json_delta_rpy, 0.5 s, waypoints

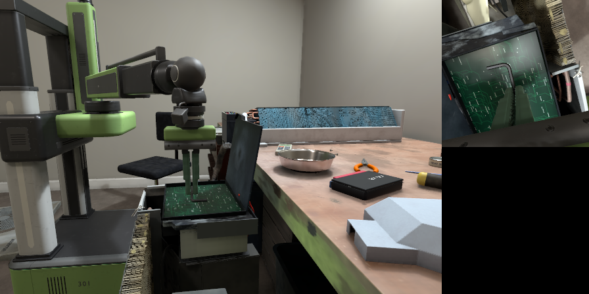R 434 -604 669, 0 0 -100, -100 0 0, 5. Camera 445 -1186 873, 10 98 -18, 100 -10 -1

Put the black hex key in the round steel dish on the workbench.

{"arm": {"position": {"x": 0.6, "y": 0.4, "z": 89.2}, "grip": 0.00}}
